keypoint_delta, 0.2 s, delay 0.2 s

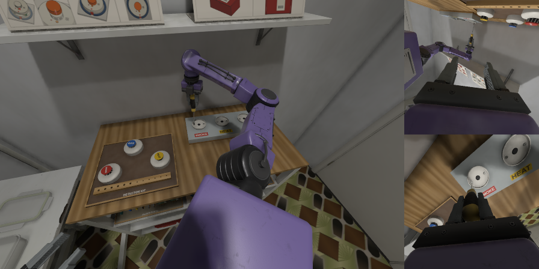R -48 434 601, 0 100 0, 97 0 -25, 30. L -344 454 10, 46 6 89, -89 1 46, 60. Base. Head -62 49. Camera 648, 0 76 66, 100 0 0

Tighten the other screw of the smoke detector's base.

R496500499517500462482500539 L500500500 B500500500
